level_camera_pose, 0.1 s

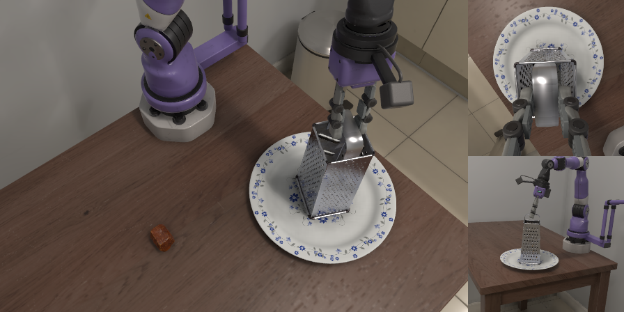R 148 434 314, 5 97 -23, -98 0 -21, 21. Camera 1400, -1 85 52, 100 1 0
R537609328505597477402500479021

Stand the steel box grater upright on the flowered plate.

R537609328505597477402500479046
